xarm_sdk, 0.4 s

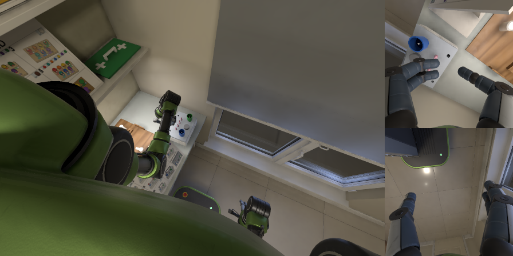R 153 -219 118, 11 0 -99, 99 0 11, 126, tips 0 -75 146, 12 74 147, -12 74 147. L 447 376 207, -5 -8 -100, -46 88 -5, 31, tips 0 24 129, 12 -24 130, -12 -24 130. Base. Head 25 62. Camera 90 27 1040, 43 20 -88, 42 -91 0
right.set_servo_cartesian([152.6, -219.4, 118.5, 173.8, 0.0, 90.2])
right.set_gripper_position(850)
right.move_thumb(0.0, -74.9, 145.6)
right.move_index(11.5, 73.7, 146.7)
right.move_middle(-11.5, 73.7, 146.7)
left.set_servo_cartesian([446.6, 376.1, 206.9, -177.2, -4.8, -152.5])
left.set_gripper_position(211)
left.move_thumb(0.0, 24.3, 128.9)
left.move_index(11.5, -23.9, 129.9)
left.move_middle(-11.5, -24.2, 130.1)
base.move(0.0, 0.0, 0.0)
head.move(25.0, 62.0)

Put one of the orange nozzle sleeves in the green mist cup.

right.set_servo_cartesian([152.6, -219.2, 118.5, 173.8, 0.0, 90.2])
right.move_index(11.5, 73.6, 146.8)
right.move_middle(-11.5, 73.6, 146.8)
left.set_servo_cartesian([361.9, 480.4, 194.6, -179.8, -5.8, -135.4])
left.set_gripper_position(174)
left.move_thumb(0.0, 21.4, 128.8)
left.move_index(11.5, -21.3, 130.0)
left.move_middle(-11.5, -21.0, 130.2)
